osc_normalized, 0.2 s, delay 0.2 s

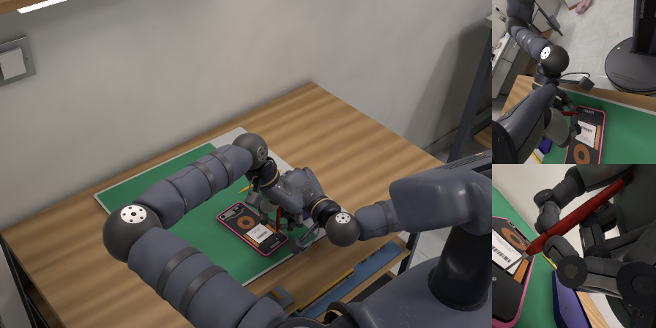R 608 -21 835, 77 -5 -64, 62 31 72, 0, tips 35 65 102, 21 42 64, 5 40 64, -10 38 59, -22 38 55. L 484 51 848, 13 15 -98, 41 89 19, 0, tips 17 -36 107, 19 -57 108, 6 -45 63, -10 -43 56, -22 -42 51. Base. Camera -283 470 1796, 69 -31 -66, -39 -92 2

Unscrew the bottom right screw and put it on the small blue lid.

[0.000, 0.000, 0.000, 0.000, 0.000, 0.000, 1.00, 0.000, 0.000, 0.000, 0.000, 0.000, 0.000, 0.000, 0.000, 0.000, 0.000, 0.000, 0.000, 0.000, 0.000, 0.000, 0.000, 0.003, 0.000, 0.000, 0.000, 0.071, 1.00, 0.000, 0.000, 0.000, 0.000, 0.000, 0.000, 0.000, 0.000, 0.000, 0.000, 0.000, 0.000, 0.000, 0.000, 0.000, 0.000, 0.000, 0.000]
